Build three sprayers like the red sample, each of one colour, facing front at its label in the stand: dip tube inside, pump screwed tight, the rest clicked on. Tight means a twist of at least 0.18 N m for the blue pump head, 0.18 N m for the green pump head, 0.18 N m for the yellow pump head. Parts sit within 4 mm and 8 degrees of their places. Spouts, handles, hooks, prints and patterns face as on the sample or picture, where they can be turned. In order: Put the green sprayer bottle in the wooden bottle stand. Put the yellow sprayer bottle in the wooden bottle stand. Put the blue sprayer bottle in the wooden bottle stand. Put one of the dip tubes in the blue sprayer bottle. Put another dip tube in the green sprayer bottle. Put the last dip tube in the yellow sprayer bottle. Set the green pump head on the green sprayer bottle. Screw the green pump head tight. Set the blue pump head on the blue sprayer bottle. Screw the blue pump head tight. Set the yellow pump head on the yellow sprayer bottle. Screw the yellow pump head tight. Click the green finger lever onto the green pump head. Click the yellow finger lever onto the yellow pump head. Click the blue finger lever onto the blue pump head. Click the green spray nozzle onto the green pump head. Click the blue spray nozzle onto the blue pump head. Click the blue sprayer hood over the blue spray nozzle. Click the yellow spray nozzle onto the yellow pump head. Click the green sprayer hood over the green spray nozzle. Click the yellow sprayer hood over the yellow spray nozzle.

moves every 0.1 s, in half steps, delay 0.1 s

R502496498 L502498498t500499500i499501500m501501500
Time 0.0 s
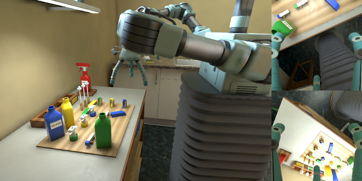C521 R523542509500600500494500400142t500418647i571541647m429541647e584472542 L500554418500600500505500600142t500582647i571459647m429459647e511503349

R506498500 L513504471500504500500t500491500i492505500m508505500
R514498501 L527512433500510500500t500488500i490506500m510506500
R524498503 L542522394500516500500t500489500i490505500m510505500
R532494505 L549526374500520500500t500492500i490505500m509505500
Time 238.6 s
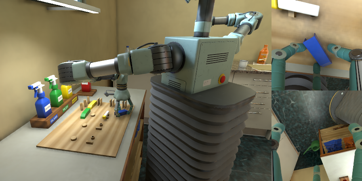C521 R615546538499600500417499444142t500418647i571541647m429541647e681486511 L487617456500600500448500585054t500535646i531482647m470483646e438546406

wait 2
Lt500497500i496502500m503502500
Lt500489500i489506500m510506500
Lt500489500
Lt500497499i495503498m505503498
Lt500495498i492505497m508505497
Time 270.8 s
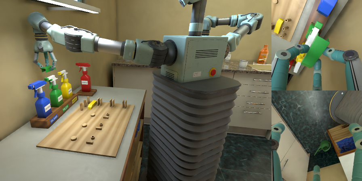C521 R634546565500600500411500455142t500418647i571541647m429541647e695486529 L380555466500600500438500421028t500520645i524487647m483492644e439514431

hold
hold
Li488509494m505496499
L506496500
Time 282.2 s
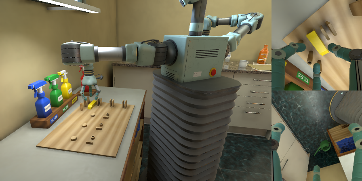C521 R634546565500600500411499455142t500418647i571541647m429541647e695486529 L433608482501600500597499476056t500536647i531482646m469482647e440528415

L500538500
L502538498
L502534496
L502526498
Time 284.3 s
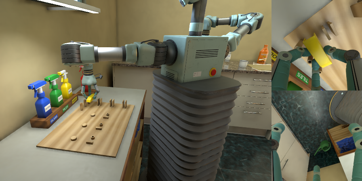C521 R634546565500600500411500455142t500418647i571541647m429541647e695486529 L433603482500600501598500481027t500526647i515488644m485488644e440528414

L472434511498410500500
L467442514500400500500
L466448512500398500500
L466448512500396500500
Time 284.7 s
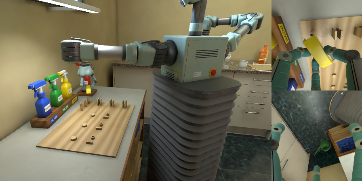C521 R634546565500600500411499455142t500418647i571541647m429541647e695486529 L426589485500600501589499545026t500526647i515488644m486488644e440524416

L468448509500396500500
L468448511500396500500
L468448511500398500500
L467448514498398500500
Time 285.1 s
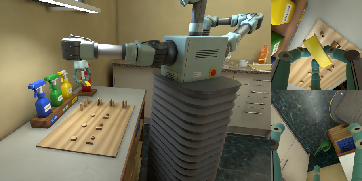C521 R634546565500600500411500455142t500418647i571541647m429541647e695486529 L420580487501600501541499591026t500526647i515488644m486488644e440522419

L466448512498396500500e497480528
L466448512500396500500e497476530
L466450510500396500500
L464448512500398500500
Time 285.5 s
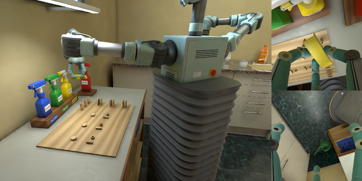C521 R634546565500600500411499455142t500418647i571541647m429541647e695486529 L413571490501600501475500597026t500526647i515488644m486488644e439518424

L460448512498398500500
L457450514498396502500
L451450514500396502500
L445450517500396502500
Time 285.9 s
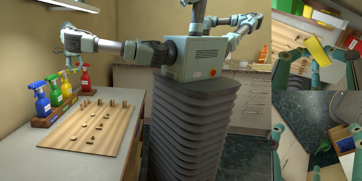C521 R634546565500600500411500455142t500418647i571541647m429541647e695486529 L406563492500600500425500566026t500526647i515488644m486488644e439515430

L445456515500408500500
L449464512500424500500
L464476508500450500500i498506498
L482486503500476502500
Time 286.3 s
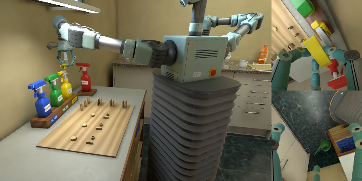C521 R634546565500600500411500455142t500418647i571541647m429541647e695486529 L395555495501600501401501512026t500526647i515488644m486488644e439510442

hold
hold
hold
L502498498500500500500
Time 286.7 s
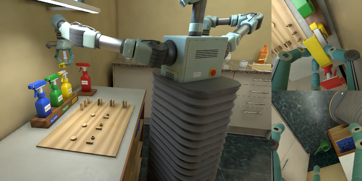C521 R634546565500600500411500455142t500418647i571541647m429541647e695486529 L394555495500600500400500509026t500526647i515488644m486488644e440510443

hold
L498506500
L488518503500498504500
L484528503
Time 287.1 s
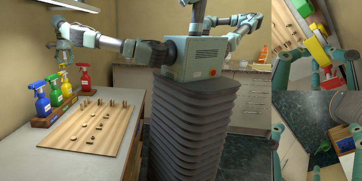C521 R634546565500600500411499455142t500418647i571541647m429541647e695486529 L393556496500600500400500508026t500526647i515488644m486488644e440510443

L484532501498496504500
L490532500
L496528500
L500520498
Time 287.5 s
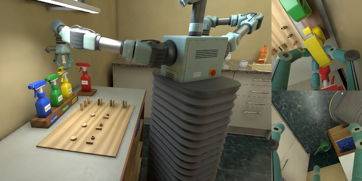C521 R634546565500600500411500455142t500418647i571541647m429541647e695486529 L390562496498600499400498507026t500526647i515488644m486488644e439513445

L502508498
hold
hold
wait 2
L504498498500500504500
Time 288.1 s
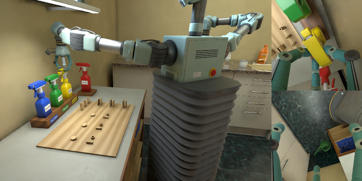C521 R634546565500600500411500455142t500418647i571541647m429541647e695486529 L390564496498600499400498506026t500526647i515488644m486488644e439515445

L504500498500502508500
L504506496
L504510496
L502508498
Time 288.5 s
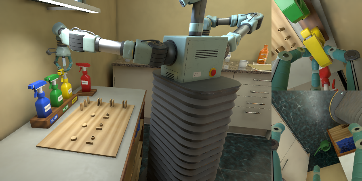C521 R634546565500600500411500455142t500418647i571541647m429541647e695486529 L390566496494600499400494507026t500526647i515488644m486488644e439516442

hold
hold
hold
L504498498
hold
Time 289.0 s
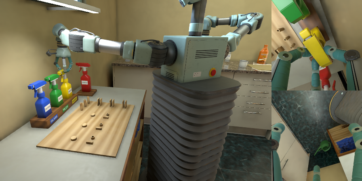C521 R634546565500600500411500455142t500418647i571541647m429541647e695486529 L390566496494600500400494507026t500526647i515488644m486488644e439516442

hold
L502496498t500494498i498503499m502503499
L502494498t500499500i500501500m500501500
L502492498t500501500i501500500m499500500
L502490498t500502500i502499500m498499500
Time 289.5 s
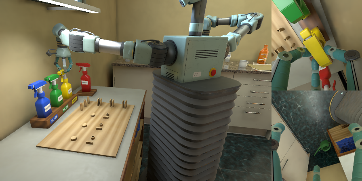C521 R634546565500600500411500455142t500418647i571541647m429541647e695486529 L390566496494600500400494507027t500526647i515488644m486488644e439516442

L502480498500500496500t500503499i503498500m496498500
L502470500502500494500t500504500i506497501m493497501
L496458504502500492500i508498502m492497502
L490458506502500492500t500501500i508498502m492498502
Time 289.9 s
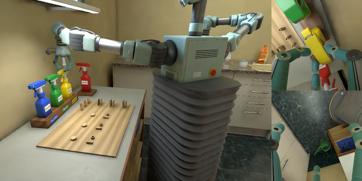C521 R634546565500600500411500455142t500418647i571541647m429541647e695486529 L390564496496600500400497507035t500530647i518486644m482486644e439515444

L492468504
Li504499501m496500501
L502494498
hold
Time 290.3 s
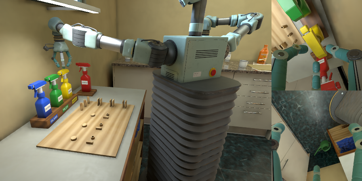C521 R634546565500600500411499455142t500418647i571541647m429541647e695486529 L389558497500600500400500507045t500531647i526484646m474484646e440511450

hold
L502500498t500495500i496503500m504503500
hold
L502502498t500495500m504503500
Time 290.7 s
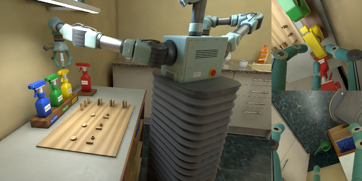C521 R634546565500600500411500455142t500418647i571541647m429541647e695486529 L388558497500600500400500507044t500530647i526485646m474485647e440511450

L502502498t500495500i496502500m505502500
Lt500495500i496502500m505502500
L504502498t500495500i496502500m505502500
L504502498t500495500i496502500m504503500
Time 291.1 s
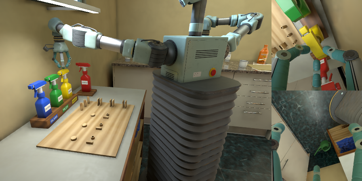C521 R634546565500600500411500455142t500418647i571541647m429541647e695486529 L388559497500600500400500507031t500523647i521488646m480488647e440512450

L502502498t500495500i496502500m504503500
L502502498t500495500i496503500m504503500
L502502498t500495500i496503500m505503500
Lt500495500i496503500m505503500
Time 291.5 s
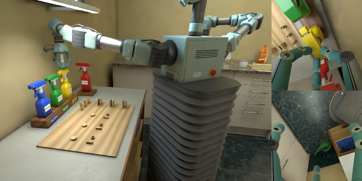C521 R634546565500600500411500455142t500418647i571541647m429541647e695486529 L388560497500600500400500507018t500516647i516491647m485492647e440512450

L502502496t500495500i496502500m505503500
L502506498t500495500i496502500m505503500
L502512498t500495500i496502500m505503500
L504516498500502500500t500495500i496503500m505503500
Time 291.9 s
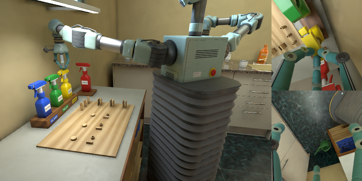C521 R634546565500600500411500455142t500418647i571541647m429541647e695486529 L388561497500600500400500507008t500510647i512493647m490495647e440513449

L504520496t500495500i495503500m505502500
L500526496498502500500i495503500
L498534494i495503499
Lt500495498i495503497m506504497
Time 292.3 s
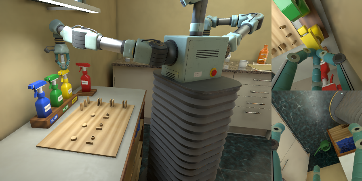C521 R635546565499600500411499455142t500418647i571541647m429541647e695486529 L389561497499600501400499508000t500507648i508496647m494496648e440514449

L496532494t500491495i491505494m510506494
L496514494t500488494i487507492m514508491
L496494494498496496500i488507493
L498490494498496498500m513508492
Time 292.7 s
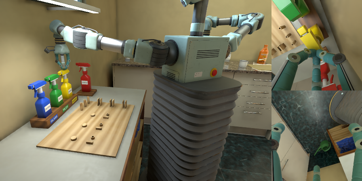C521 R635546565499600500411499455142t500418647i571541647m429541647e695486529 L389562497499600501400499509000t500506647i507496647m494496647e440514450

hold
hold
hold
hold
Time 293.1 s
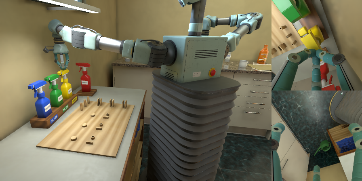C521 R633546565500600500411500455142t500418647i571541647m429541647e695486529 L388561497500600500400500507000t500505647i507496647m495496647e440513449

hold
L528482503500478500500t500491495i489507493m512508492
L556468507500454500500t500505499i502499498m499501498
L587474510500430500500t500532502i525486502m474486502
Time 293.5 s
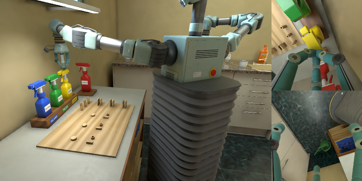C521 R634546565500600500411499455142t500418647i571541647m429541647e695486529 L390560497500600500400500503000t500506647i507496647m494496647e440512448

L603496513500418500500t500545501i541476501m458476500
L613518515500412500500t500542499i538478500m461477500
L615530515502410498500t500524497
L613540515502410498500
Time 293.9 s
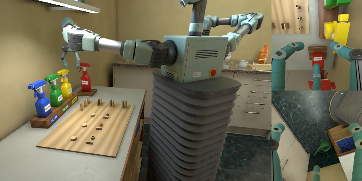C521 R634546564500600500411500455142t500418647i571541647m429541647e695486529 L407559500499600500411499455078t500548649i540477649m460477649e439515438

L613544515500408498500m496498499
L615548515500408498500
L619550515500408498500
L613548513502412498500
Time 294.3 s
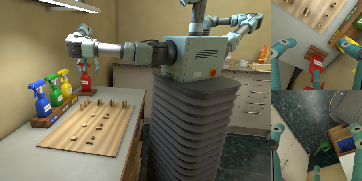C521 R634546565500600500411500455142t500418647i571541647m429541647e695486529 L428567503499600500451499413099t500558646i550471647m450471647e438522435

L591538510502430498500
Re500498502 L560526507502452498500e501534518
L532512503500474498500
L512504499
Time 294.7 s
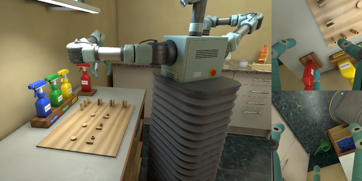C521 R634546565499600500411499455142t500418647i571541647m429541647e695486529 L447575505499600500497500400100t500558646i550471647m450471647e438531437

hold
hold
hold
hold
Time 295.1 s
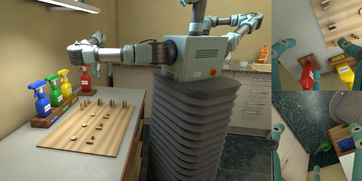C521 R634546565500600500411500455142t500418647i571541647m429541647e695486529 L447575505500600500500500400100t500558646i550471647m450471647e438531437

hold
hold
hold
hold
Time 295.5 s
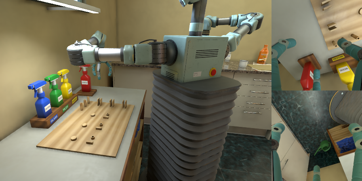C521 R634546565499600500411499455142t500418647i571541647m429541647e695486529 L447575505500600500500500400100t500558646i550471647m450471647e438531437

hold
hold
hold
hold
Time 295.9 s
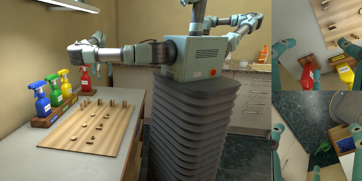C521 R634546565499600500411499455142t500418647i571541647m429541647e695486529 L447575505500600500500500400100t500558646i550471647m450471647e438531437

done
